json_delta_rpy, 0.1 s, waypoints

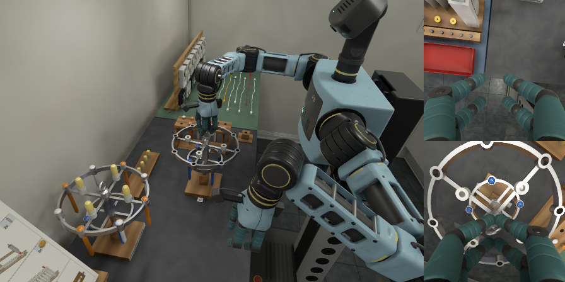R 453 6 300, 0 0 -100, 52 -85 0, 0, tips 19 -6 131, 19 7 130, -19 6 130, -19 -8 130. L 300 440 351, 20 1 -98, 10 -100 1, 23, tips 18 19 131, 19 -19 131, -19 -19 131, -19 20 131. Base. Camera 328 766 854, 10 -78 -61, -99 -17 4

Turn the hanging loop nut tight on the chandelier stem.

{"right": {"position": {"x": -0.4, "y": -0.5, "z": -15.1}, "rotation": {"roll": 0.0, "pitch": 0.1, "yaw": -16.9}, "thumb": {"thumb_x": 0.0, "thumb_y": 1.8, "thumb_z": -1.1}, "index": {"index_x": 0.0, "index_y": -2.9, "index_z": -1.4}, "middle": {"middle_x": 0.0, "middle_y": -4.8, "middle_z": -1.1}, "ring": {"ring_x": 0.0, "ring_y": 2.6, "ring_z": -1.1}}, "left": {"position": {"x": -0.1, "y": -0.1, "z": 0.1}, "rotation": {"roll": 0.0, "pitch": 0.0, "yaw": -0.2}, "grip": 0.21, "thumb": {"thumb_x": 0.0, "thumb_y": 0.2, "thumb_z": 0.0}, "index": {"index_x": 0.0, "index_y": 0.1, "index_z": 0.1}, "middle": {"middle_x": 0.0, "middle_y": -0.4, "middle_z": -0.3}, "ring": {"ring_x": 0.0, "ring_y": 0.1, "ring_z": -0.1}}, "base": {"forward": 0.4, "left": 0.2, "turn_left": 0.0}}
